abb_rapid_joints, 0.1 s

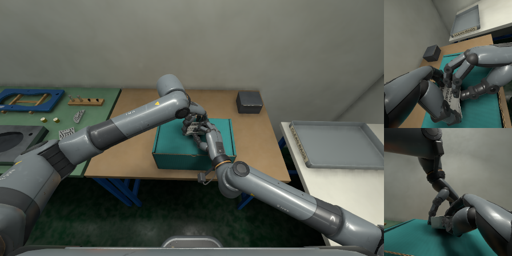R joints 7 47 -50 128 128 42 -62, 491 -17 176, 63 57 -53, 72 -20 66, 5, tips 25 49 119, 25 61 124, 6 81 125, -16 81 121. L joints 46 35 -53 106 54 -73 15, 532 -7 170, -15 11 -98, -59 79 18, 75, tips 17 -1 124, 28 -92 124, 6 -92 124, -17 -93 121. Torso joints 741. Base. Head 0 52. Camera 125 0 689, 62 0 -79, 0 -100 0
T_ROB_R: MoveAbsJ [7.1,46.7,-50.1,127.8,128.0,42.3,-62.2], vmax, fine, tool0;
T_ROB_R: g_MoveTo 5.0;
T_ROB_R: Set_thumb [25.3,49.4,118.9];
T_ROB_R: Set_index [24.8,60.9,123.7];
T_ROB_R: Set_middle [5.6,80.8,124.6];
T_ROB_R: Set_ring [-15.6,80.7,121.5];
T_ROB_L: MoveAbsJ [45.6,35.5,-53.3,105.9,54.4,-72.7,15.1], vmax, fine, tool0;
T_ROB_L: g_MoveTo 74.6;
T_ROB_L: Set_thumb [17.1,-1.2,123.6];
T_ROB_L: Set_index [27.7,-92.2,124.4];
T_ROB_L: Set_middle [5.6,-92.4,124.2];
T_ROB_L: Set_ring [-16.8,-93.4,121.2];
Set_torso [741.5];
Set_base [0.0,0.0,0.0];
Set_head [0.1,51.9];

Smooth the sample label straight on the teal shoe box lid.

T_ROB_R: MoveAbsJ [7.2,46.6,-50.1,127.6,128.1,42.3,-62.2], vmax, fine, tool0;
T_ROB_R: g_MoveTo 0.0;
T_ROB_R: Set_thumb [25.7,55.8,115.8];
T_ROB_R: Set_index [24.7,54.9,121.6];
T_ROB_R: Set_middle [5.6,80.9,124.6];
T_ROB_R: Set_ring [-15.3,80.9,121.5];
T_ROB_L: MoveAbsJ [44.4,37.1,-52.6,106.4,55.0,-72.1,13.7], vmax, fine, tool0;
T_ROB_L: g_MoveTo 75.7;
T_ROB_L: Set_thumb [17.1,-0.6,123.3];
T_ROB_L: Set_index [27.7,-92.3,125.1];
T_ROB_L: Set_middle [5.6,-93.5,124.5];
T_ROB_L: Set_ring [-17.0,-93.7,121.3];
